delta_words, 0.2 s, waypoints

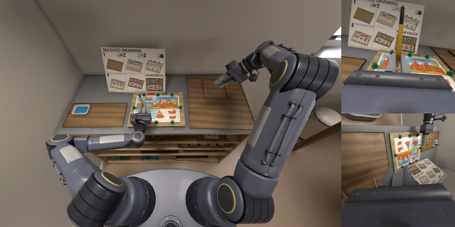R 246 496 515, -64 77 -1, -77 -64 0, 28. L -165 661 497, -1 9 100, 100 -5 1, 11. Base. Head 0 56. Camera 767, 0 83 56, 100 0 0

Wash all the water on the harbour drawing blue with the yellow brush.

R right 0 L up 5 away 6 tipright 1 close 11 B500500500 E500500
